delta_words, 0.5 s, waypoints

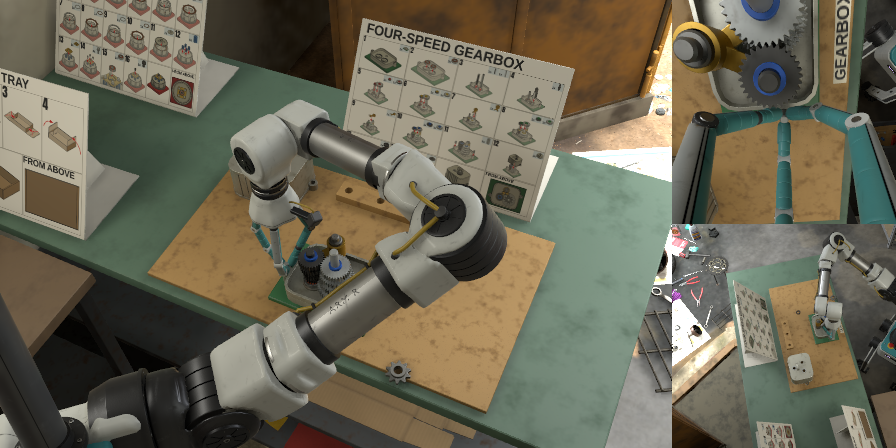R -166 1088 821, 0 100 0, -88 0 -47, 5, tips 0 -9 199, 8 5 199, -8 5 199. Base. Camera 1157, -5 77 64, 100 7 0

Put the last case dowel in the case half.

R down 8 close 5t500507498i490495496m509495496 B500500500
